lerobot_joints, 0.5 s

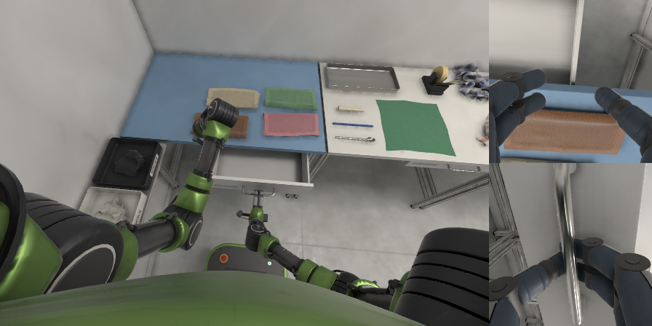R joints -57 -13 75 -47 -48 85, 418 -24 713, 99 0 -17, 17 0 99, 0, tips 0 -4 142, 12 0 144, -12 0 144. L joints -14 11 103 -44 -112 -91, 530 183 908, 10 0 -99, 0 100 0, 43, tips 0 31 146, 12 -30 147, -12 -30 147. Torso joints 647. Base. Head 6 63. Camera 97 6 1632, 45 5 -89, 10 -99 0
{"right_j1.pos": -57.0, "right_j2.pos": -13.2, "right_j3.pos": 75.1, "right_j4.pos": -47.1, "right_j5.pos": -48.0, "right_j6.pos": 85.5, "right_grip.pos": 0, "right_thumb_x.pos": 0.0, "right_thumb_y.pos": -3.9, "right_thumb_z.pos": 142.1, "right_index_x.pos": 11.5, "right_index_y.pos": -0.4, "right_index_z.pos": 143.7, "right_middle_x.pos": -11.5, "right_middle_y.pos": 0.3, "right_middle_z.pos": 143.5, "left_j1.pos": -14.3, "left_j2.pos": 11.0, "left_j3.pos": 102.7, "left_j4.pos": -43.9, "left_j5.pos": -112.2, "left_j6.pos": -91.4, "left_grip.pos": 34, "left_thumb_x.pos": 0.0, "left_thumb_y.pos": 30.8, "left_thumb_z.pos": 145.7, "left_index_x.pos": 11.5, "left_index_y.pos": -29.7, "left_index_z.pos": 147.0, "left_middle_x.pos": -11.5, "left_middle_y.pos": -29.7, "left_middle_z.pos": 146.6, "t1.pos": 647.0, "forward.pos": 0.0, "left.pos": 0.0, "turn_left.pos": 0.0, "pan.pos": 5.8, "tilt.pos": 63.0}

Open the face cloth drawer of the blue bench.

{"right_j1.pos": -68.9, "right_j2.pos": -16.7, "right_j3.pos": 78.1, "right_j4.pos": -47.2, "right_j5.pos": -55.1, "right_j6.pos": 94.6, "right_grip.pos": 0, "right_thumb_x.pos": 0.0, "right_thumb_y.pos": 19.4, "right_thumb_z.pos": 127.0, "right_index_x.pos": 11.5, "right_index_y.pos": -16.8, "right_index_z.pos": 133.4, "right_middle_x.pos": -11.5, "right_middle_y.pos": -15.8, "right_middle_z.pos": 133.5, "left_j1.pos": -14.3, "left_j2.pos": 11.0, "left_j3.pos": 102.7, "left_j4.pos": -43.9, "left_j5.pos": -112.2, "left_j6.pos": -91.4, "left_grip.pos": 34, "left_thumb_x.pos": 0.0, "left_thumb_y.pos": 30.7, "left_thumb_z.pos": 145.6, "left_index_x.pos": 11.5, "left_index_y.pos": -29.8, "left_index_z.pos": 147.0, "left_middle_x.pos": -11.5, "left_middle_y.pos": -29.8, "left_middle_z.pos": 146.5, "t1.pos": 647.1, "forward.pos": 0.1, "left.pos": 0.0, "turn_left.pos": 0.0, "pan.pos": 5.9, "tilt.pos": 63.0}
